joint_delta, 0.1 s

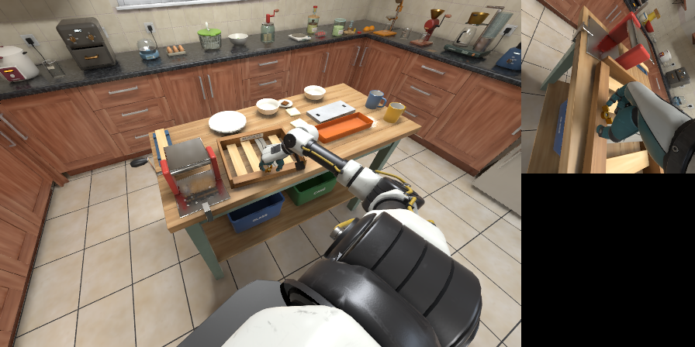R joints 2 57 95 77 -60 -52, 451 -461 59, 18 -13 -98, 68 74 2, 28, tips 15 17 125, 15 76 125, 6 43 75, -10 40 66, -22 39 60. Torso joints 454. Base. Head -41 48. Camera 50 -58 656, 51 -44 -74, -66 -75 0

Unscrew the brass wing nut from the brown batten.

R468500541407528687499t500501500i500500500r500500500l500500500 B500500500 E501500
